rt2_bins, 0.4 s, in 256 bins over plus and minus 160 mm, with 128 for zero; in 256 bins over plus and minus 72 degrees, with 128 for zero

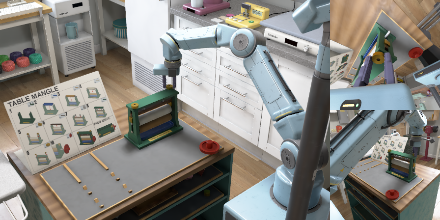R 689 16 204, 0 0 -100, -66 -75 0, 27. Base. Camera -486 949 1005, 68 -51 -52, -61 -79 -2

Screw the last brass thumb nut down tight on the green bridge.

0 125 135 127 128 128 67 255 128 128 128
